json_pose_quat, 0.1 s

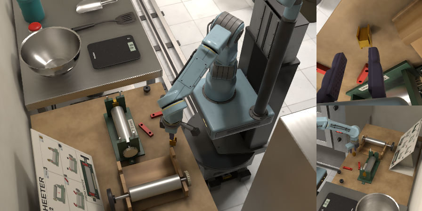R 415 318 70, -1 0 -100, 53 85 -1, 33. Camera 659 1011 1197, -17 -59 -79, -95 30 -2
{"arm": {"position": [0.415, 0.318, 0.070], "rotation": [0.003, -0.275, -0.962, 0.002], "gripper": 0.033}}

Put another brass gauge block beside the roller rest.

{"arm": {"position": [0.416, 0.321, 0.065]}}
